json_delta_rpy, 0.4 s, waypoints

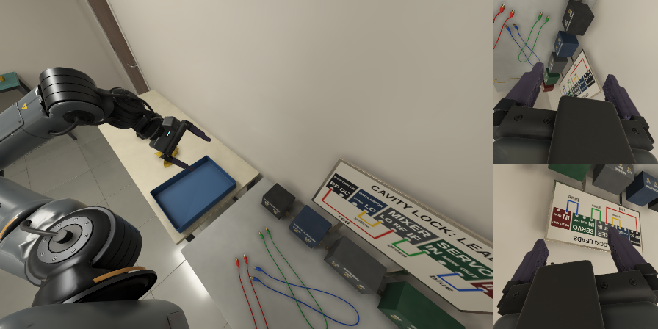R 470 -405 549, 57 25 -78, -61 77 -21, 94. L 277 430 510, 54 -28 -79, 82 40 42, 94. Base. Head 55 52. Camera 203 62 887, 36 51 -79, 82 -58 0

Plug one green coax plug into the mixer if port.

{"right": {"position": {"x": 0.0, "y": 0.0, "z": 0.3}, "rotation": {"roll": 0.1, "pitch": -0.1, "yaw": 0.0}}, "left": {"position": {"x": 0.1, "y": -0.1, "z": 0.0}, "rotation": {"roll": 0.0, "pitch": 0.1, "yaw": 0.0}}, "base": {"forward": 45.7, "left": -13.6, "turn_left": 7.1}}
